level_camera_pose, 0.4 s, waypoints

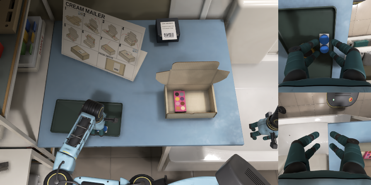R 508 1156 335, 0 100 0, -100 0 5, 26, tips 18 -21 131, 19 21 131, -19 21 131, -19 -21 131. L -179 1253 396, 0 100 0, -12 0 -99, 30, tips 18 23 130, 19 -22 130, -19 -22 130, -19 22 130. Base. Camera 2159, 0 91 41, 100 0 0
R627789334500600500400500505026t500500500i500500500m500500500r500500500 L455813349500600500488500401030t500500500i500500500m500500500r500500500 B500500500

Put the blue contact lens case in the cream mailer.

L455817350500600500489500401034t500502501i500497501m500497501r500503501
